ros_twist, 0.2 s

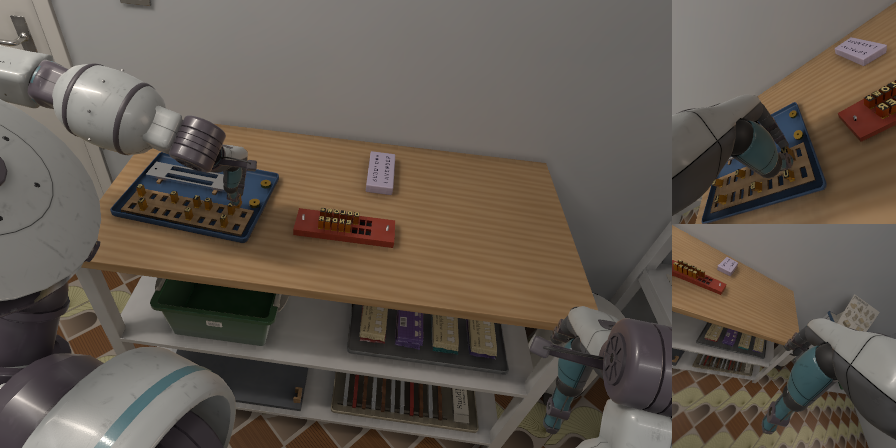R 470 -596 237, 0 0 -100, 100 0 0, 119, tips 21 -13 152, 30 130 154, 6 130 155. L 694 119 109, 3 1 -100, -94 -35 -3, 1, tips 22 -43 153, 24 -73 155, 9 -55 79. Base. Camera 20 -418 831, 67 27 -69, 43 -90 6

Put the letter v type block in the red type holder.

right_twist: {linear: {x: 0.000, y: 0.000, z: 0.000}, angular: {x: 0.00, y: 0.00, z: 0.00}}
right_gripper: {position: 0.119}
right_thumb: {thumb_x: 0.000, thumb_y: 0.000, thumb_z: 0.000}
right_index: {index_x: 0.000, index_y: 0.000, index_z: 0.000}
right_middle: {middle_x: 0.000, middle_y: 0.000, middle_z: 0.000}
left_twist: {linear: {x: 0.084, y: -0.215, z: 0.001}, angular: {x: 0.02, y: -0.09, z: 0.08}}
left_gripper: {position: 0.000}
left_thumb: {thumb_x: 0.000, thumb_y: 0.000, thumb_z: 0.000}
left_index: {index_x: 0.000, index_y: 0.000, index_z: 0.000}
left_middle: {middle_x: 0.000, middle_y: 0.000, middle_z: 0.000}
cmd_vel: {linear: {x: 0.000, y: 0.000}, angular: {z: 0.00}}
